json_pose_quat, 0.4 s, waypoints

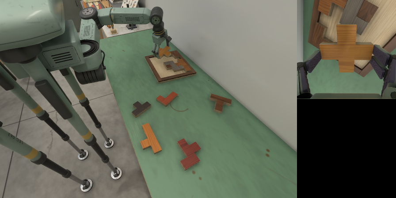R 694 213 95, 27 13 -96, -89 -35 -29, 107. Base. Camera 270 -562 598, 24 62 -75, 92 -39 -2
{"arm": {"position": [0.694, 0.213, 0.095], "rotation": [0.128, -0.817, 0.556, -0.076], "gripper": 0.107}, "base": [0.000, 0.000, 0.000]}

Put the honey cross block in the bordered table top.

{"arm": {"position": [0.759, 0.197, 0.081], "rotation": [0.020, -0.709, 0.705, -0.010], "gripper": 0.097}}
